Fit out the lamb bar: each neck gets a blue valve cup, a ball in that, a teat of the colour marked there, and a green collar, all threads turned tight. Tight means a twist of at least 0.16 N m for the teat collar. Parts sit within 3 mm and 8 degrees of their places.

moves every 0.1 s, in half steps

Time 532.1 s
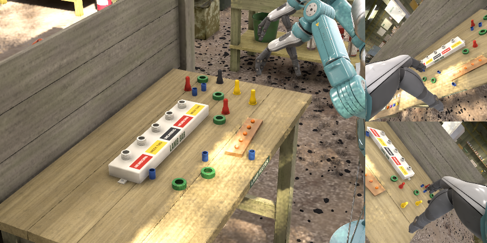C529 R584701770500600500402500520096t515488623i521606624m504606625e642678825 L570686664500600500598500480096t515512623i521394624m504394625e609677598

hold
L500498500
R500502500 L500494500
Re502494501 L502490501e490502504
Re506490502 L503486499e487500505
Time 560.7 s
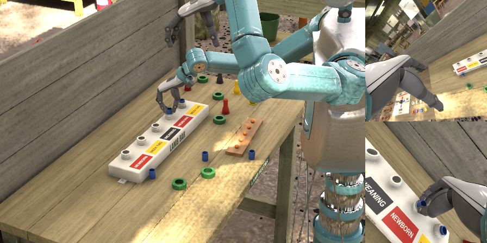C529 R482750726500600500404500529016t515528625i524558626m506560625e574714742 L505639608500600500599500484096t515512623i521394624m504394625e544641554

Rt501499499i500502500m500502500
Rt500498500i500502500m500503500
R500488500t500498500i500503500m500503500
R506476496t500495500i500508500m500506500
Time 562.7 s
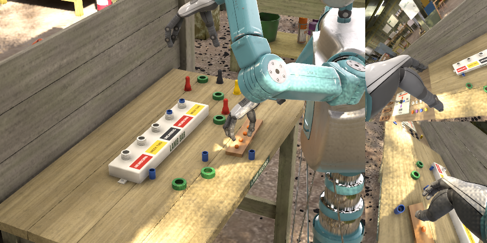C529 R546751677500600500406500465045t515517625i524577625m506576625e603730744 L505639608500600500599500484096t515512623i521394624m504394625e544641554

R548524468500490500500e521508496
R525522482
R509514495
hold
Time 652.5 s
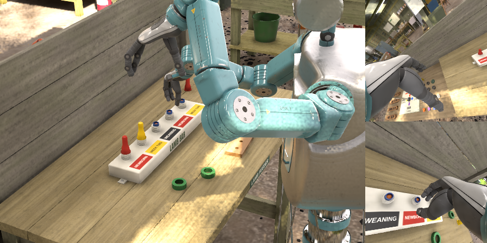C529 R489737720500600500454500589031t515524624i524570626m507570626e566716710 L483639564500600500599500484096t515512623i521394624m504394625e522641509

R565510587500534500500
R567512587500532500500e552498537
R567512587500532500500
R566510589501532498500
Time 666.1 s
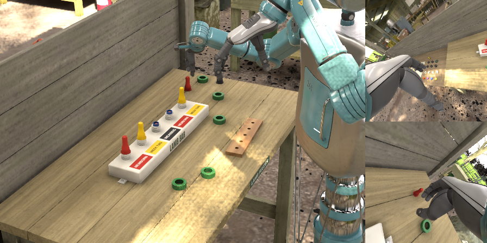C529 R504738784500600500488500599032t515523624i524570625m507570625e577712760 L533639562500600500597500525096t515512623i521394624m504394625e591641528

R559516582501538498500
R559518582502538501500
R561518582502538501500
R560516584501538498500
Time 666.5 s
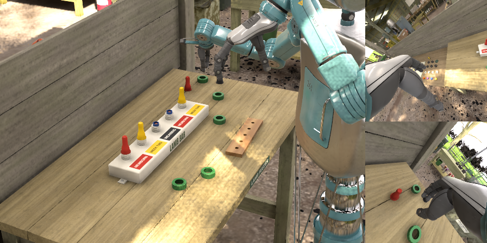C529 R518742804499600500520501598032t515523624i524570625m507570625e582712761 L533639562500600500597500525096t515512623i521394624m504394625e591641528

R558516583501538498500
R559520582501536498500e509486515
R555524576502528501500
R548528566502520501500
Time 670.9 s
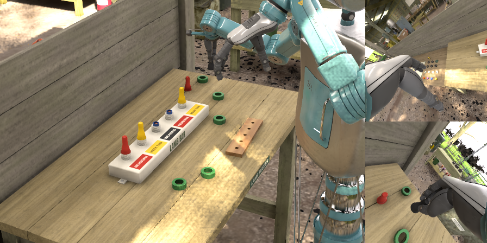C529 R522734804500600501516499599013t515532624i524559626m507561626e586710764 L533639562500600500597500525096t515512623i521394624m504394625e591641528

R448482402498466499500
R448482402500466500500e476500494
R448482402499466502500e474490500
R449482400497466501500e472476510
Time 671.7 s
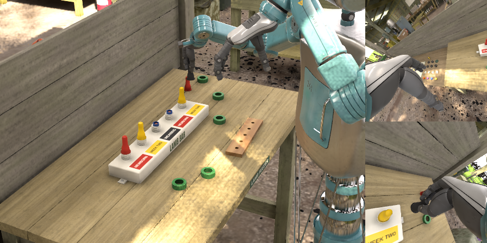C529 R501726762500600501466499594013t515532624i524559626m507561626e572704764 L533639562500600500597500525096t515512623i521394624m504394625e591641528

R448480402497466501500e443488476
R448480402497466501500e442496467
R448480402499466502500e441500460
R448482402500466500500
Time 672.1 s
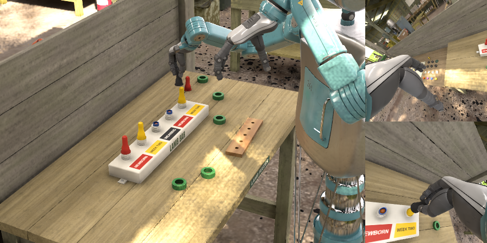C529 R490721741500600501443499582013t515532624i524559626m507561626e560702758 L533639562500600500597500525096t515512623i521394624m504394625e591641528

R448480402498464499500
R450480403497464501500
R450486403499466502500
R451498405499466502500
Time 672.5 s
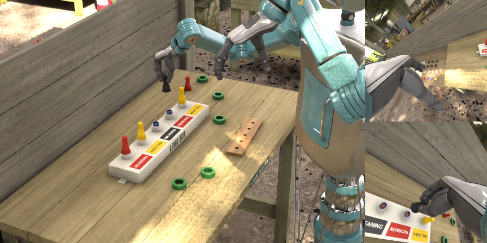C529 R480718722500600500426500567013t515532624i524559626m507561626e548702746 L533639562500600500597500525096t515512623i521394624m504394625e591641528

R457528417498468499500
R466560431500472500500
R479582456499480502500
R490586478499488502500
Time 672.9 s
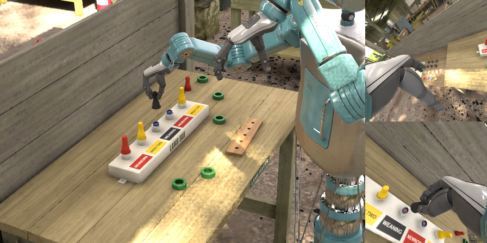C529 R471728705500600501412500548013t515532624i524559626m507561626e545706737 L533639562500600500597500525096t515512623i521394624m504394625e591641528

R496568494
R500544500
R500520500
hold
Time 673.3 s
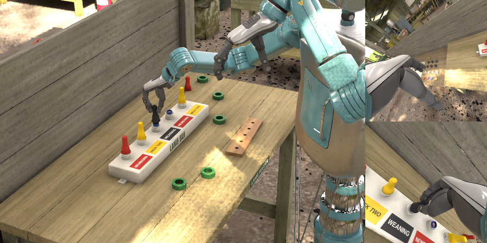C529 R471738704500600501411500546013t515532624i524559626m507561626e548710737 L533639562500600500597500525096t515512623i521394624m504394625e591641528

hold
hold
R506504501503498508500
R512508498506498516500
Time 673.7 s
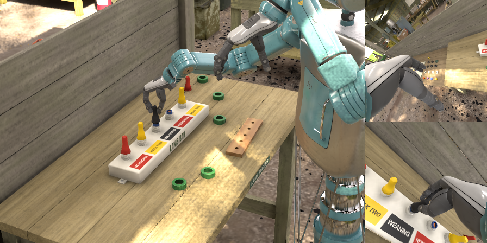C529 R471739704498600501411497546013t515532624i524559626m507561626e549710738 L533639562500600500597500525096t515512623i521394624m504394625e591641528

R513506495507500518500
R511502494510500517500e513504510
R509506495510500517500
R506508496508500517500
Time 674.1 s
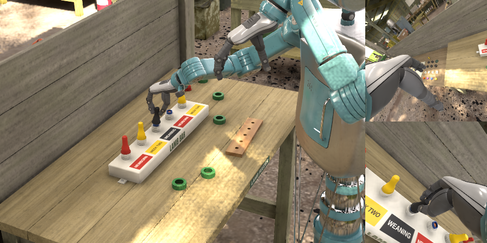C529 R473740703483598509413481545013t515532624i524559626m507561626e552712740 L533639562500600500597500525096t515512623i521394624m504394625e591641528

R503508499
R494504504500500500500
R488504508493500486500
R486506507489500476500
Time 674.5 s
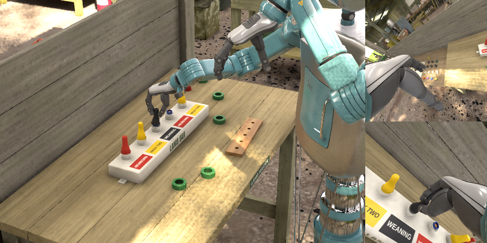C529 R472741704485598508412483545013t515532624i524559626m507561626e553712740 L533639562500600500597500525096t515512623i521394624m504394625e591641528

R488508503487500475500
R492510503489500480500
R497506503494500489500
R497502501498500495500
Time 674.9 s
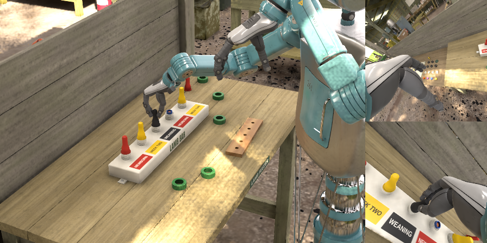C529 R471743704499600500411499545012t515532624i524559626m507561626e550710738 L533639562500600500597500525096t515512623i521394624m504394625e591641528

Rt500501500m500499499
R500500500
hold
R500502500t500501500m500500501
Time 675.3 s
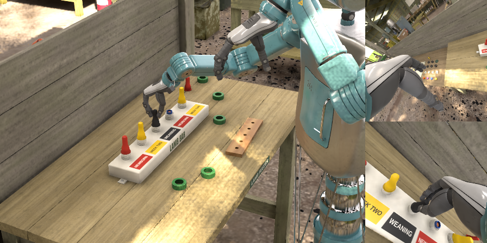C529 R471743704500600500411500546013t515532624i524559626m507560625e549710738 L533639562500600500597500525096t515512623i521394624m504394625e591641528

R500502500t500500499i500501500m500501501
Rt500499500i500502500m500502500
Rt500498500i500503500m500503500
Rt500497500i500503500m500503500
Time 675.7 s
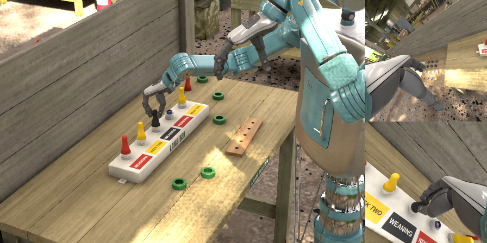C529 R471743704500600500411500546016t515531624i524561626m507563626e549710738 L533639562500600500597500525096t515512623i521394624m504394625e591641528

Rt500494500i500507500m500506500
Rt500493500i500509500m500507500
hold
hold
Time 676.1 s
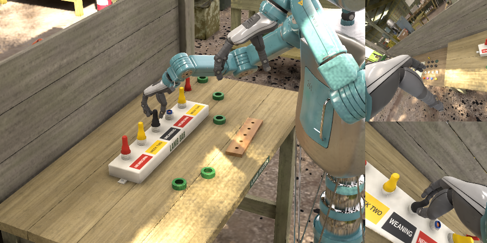C529 R471743704500600500411500546031t515524624i524570626m507570626e549710738 L533639562500600500597500525096t515512623i521394624m504394625e591641528

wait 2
R500498500
R500488500
R499470502
R502444510500504500500
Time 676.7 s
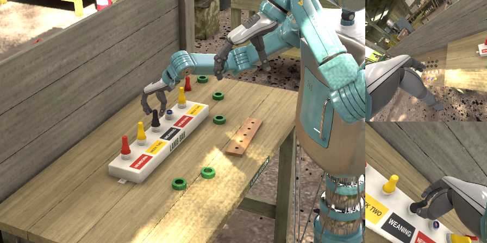C529 R471740704500600500411500546032t515523624i524571626m507570626e549709738 L533639562500600500597500525096t515512623i521394624m504394625e591641528

R507428525500510500500
R514444558500522500500
R522472590500530500500
R527498605500536500500e531488555
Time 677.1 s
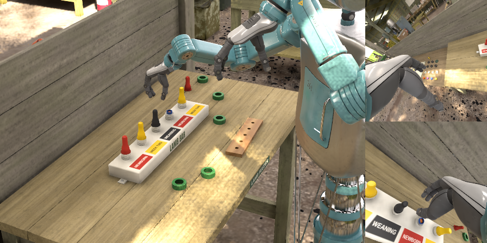C529 R473729713499600500417499555032t515523624i524571626m507570626e549706743 L533639562500600500597500525096t515512623i521394624m504394625e591641528

R528514608501538498500
R528520608501538498500
R528522608500536500500
R528522608500536500500
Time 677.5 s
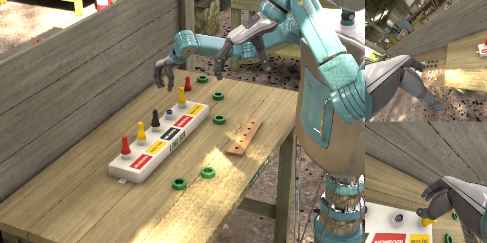C529 R479732736500600500435500576032t515523624i524571626m507570626e558704754 L533639562500600500597500525096t515512623i521394624m504394625e591641528

R529522606500538500500
R527522605503538499500
R526520607503538499500
R528520608500536500500e525484528
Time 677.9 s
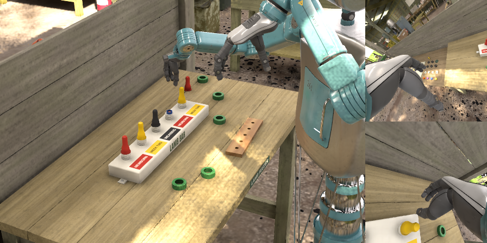C529 R485737759500600500458500591032t515523624i524571626m507570626e565703760 L533639562500600500597500525096t515512623i521394624m504394625e591641528

R529520606500536500500e522484525
R529522606500538500500e516488518
R528522608500538500500
R526520607502536501500
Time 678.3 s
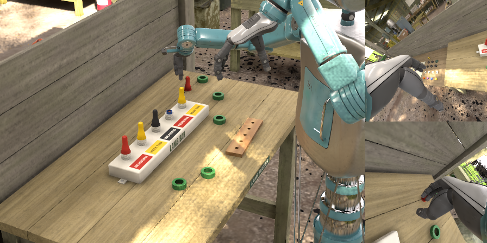C529 R492742785500600499489501599032t515523624i524571626m507570626e569700765 L533639562500600500597500525096t515512623i521394624m504394625e591641528

R527522605503536499500
R526528596503530499500
R521532583502520501500
R513530556502510501500
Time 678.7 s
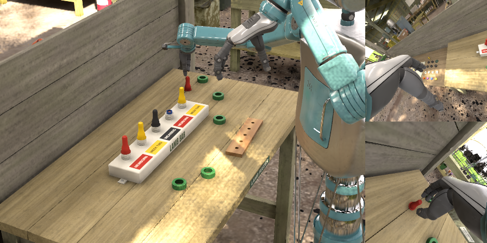C529 R498747804500600500509500600032t515523624i524571626m507570626e567698765 L533639562500600500597500525096t515512623i521394624m504394625e591641528

R508526527500504500500
R501516507
hold
R498500499
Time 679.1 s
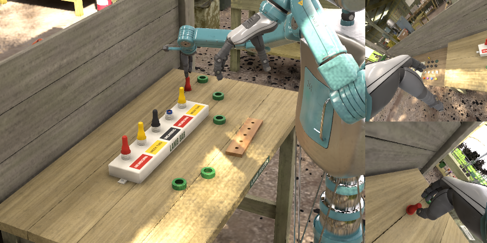C529 R499751810500600500513500599032t515523624i524571626m507570626e567699764 L533639562500600500597500525096t515512623i521394624m504394625e591641528

R500500500
R500502500t500503500i500496500m500496500
R500512500t500509500i500493500m500494500
R500522500t500505500m500494500
R500532500t500505500i500493500m500494500
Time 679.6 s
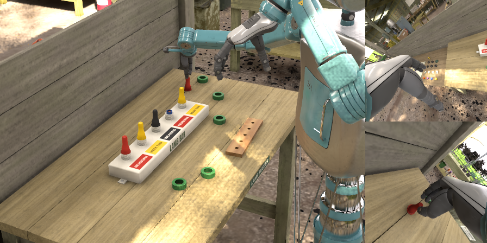C529 R499754810500600500513500599021t515529624i524565626m507565626e566700764 L533639562500600500597500525096t515512623i521394624m504394625e591641528

R500534500t500504500i500495500m500495500
R500528500
R500516500t500501500i500497499m500498499
R500506500
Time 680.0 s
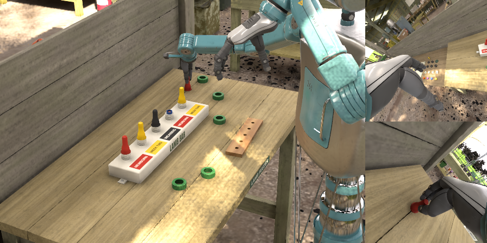C529 R499759810500600500513500599014t515532625i524560626m507561626e565702762 L533639562500600500597500525096t515512623i521394624m504394625e591641528

hold
hold
Rm500499500
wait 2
R500490500
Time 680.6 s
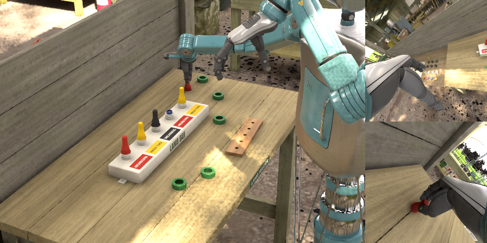C529 R499759810500600500512500599013t515531625i524559625m507560625e565702762 L533639562500600500597500525096t515512623i521394624m504394625e591641528

R499476497
R496452485500496500500
R494436469500492500500
R490434446500484500500e521482522
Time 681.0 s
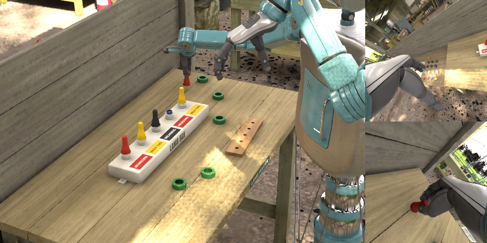C529 R498750806500600500509500600013t515531625i524559625m507560625e568700764 L533639562500600500597500525096t515512623i521394624m504394625e591641528

R486440425500476500500
R484450410500474500500
R482458405500474500500
R480462404498472499500
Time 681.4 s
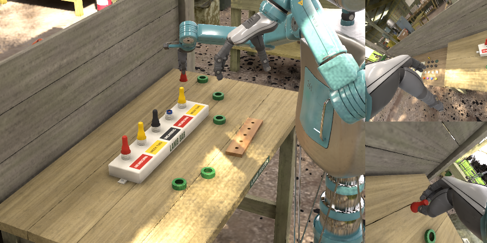C529 R495740791499600501494499600013t515531625i524559625m507560625e570698767 L533639562500600500597500525096t515512623i521394624m504394625e591641528

R480462404498472499500
R480462404498474499500
R483462403498474499500t501502499m500499500
R483462403498472499500i499498500
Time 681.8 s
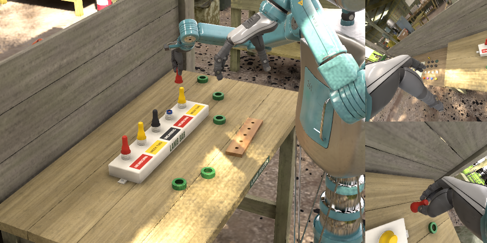C529 R491730768500600500471500596013t515531624i524559625m507560625e567699764 L533639562500600500597500525096t515512623i521394624m504394625e591641528

R480462404500472500500
R479462406500474500500t500501500e461498475
R480464404498474499500i500499500
R483468403498472499500
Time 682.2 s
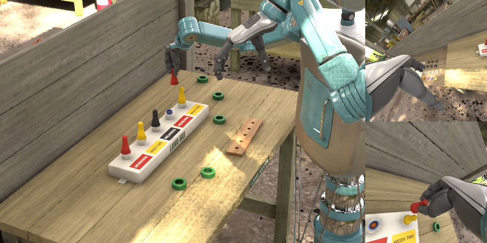C529 R486722747500600500453500588013t515531624i524558626m507559625e558699758 L533639562500600500597500525096t515512623i521394624m504394625e591641528

R483480403498472499500e461494470
R482516414500474500500e474500478
R485552433500476500500
R492574457498482499500
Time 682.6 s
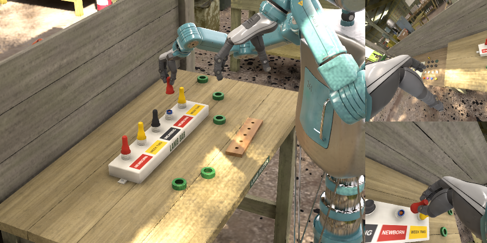C529 R483723731500600501438499578013t515531624i524558626m507559625e553701753 L533639562500600500597500525096t515512623i521394624m504394625e591641528

R495576481498488499500
R499560493
R501538498499498502500
R500518500t499501500
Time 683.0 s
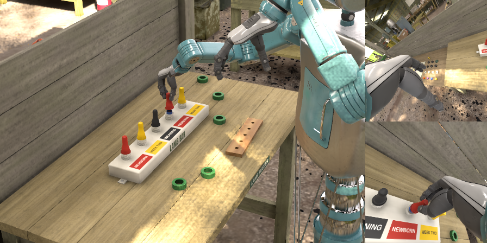C529 R482737726501600500432500574013t515531624i524558626m507559625e556705752 L533639562500600500597500525096t515512623i521394624m504394625e590641528

hold
hold
hold
R508502492512500512500
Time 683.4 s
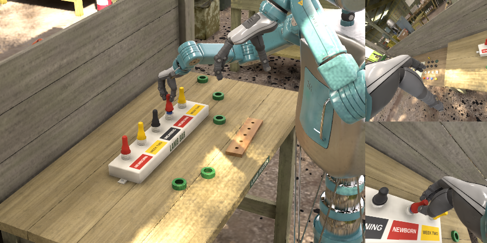C529 R482738726500600500432500573013t515531625i524558626m507559625e556706752 L533639562500600500597500525096t515512623i521394624m504394625e591641528

R513506486524500521500
R513510486522500520500
R508510492515500515500
R501508498t501502500
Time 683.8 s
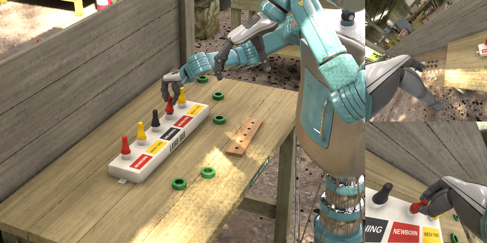C529 R484740725486598514433480572013t515531625i524558626m507559625e558708751 L533639562500600500597500525096t515512623i521394624m504394625e591641528

R496504505500500500500
R492502509491500490500
R488506512482500481500
R489508511478500480500
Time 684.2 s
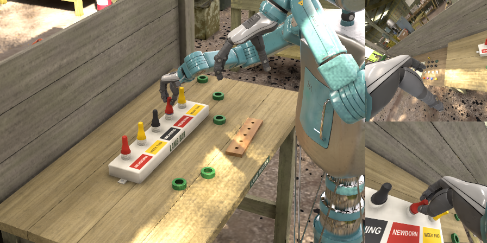C529 R482741726493599509432489573013t515531625i524558626m507559625e558708751 L533639562500600500597500525096t515512623i521394624m504394625e591641528

R492510508481500483500
R497506503
R500502500496500498500
hold
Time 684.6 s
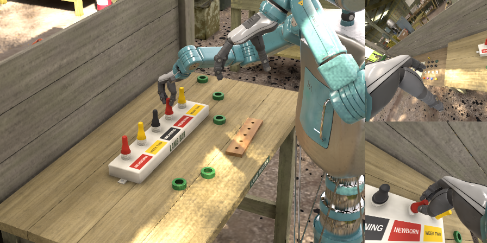C529 R482742727500600500432500573013t515531625i524558626m507559625e557707751 L533639562500600500597500525096t515512623i521394624m504394625e591641528

Rt500501500
hold
hold
R500502500t500501499
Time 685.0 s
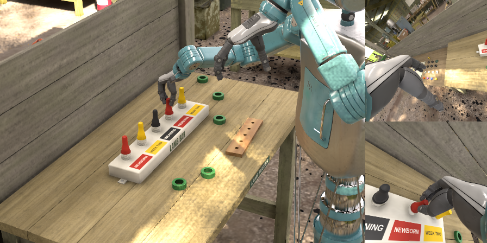C529 R482742727500600500432500573013t515531625i524558626m507559625e557707751 L533639562500600500597500525096t515512623i521394624m504394625e591641528

hold
hold
R500502500
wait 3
R500502500t500499500
Ri500501500m500501500
Rt500498500i500502500m500502500
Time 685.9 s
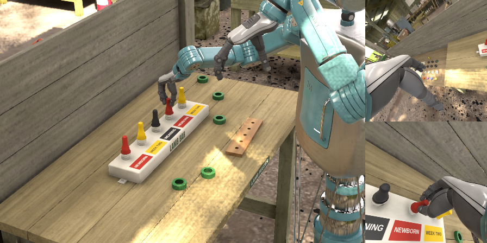C529 R482743727500600500432500573014t515530624i524559626m507560625e557707751 L533639562500600500597500525096t515512623i521394624m504394625e591641528

Rt500498500i500503500m500503500
Rt500497500i500504500m500504500
Rt500492500i500511500m500510500
Rt500487500i500515500m500514500
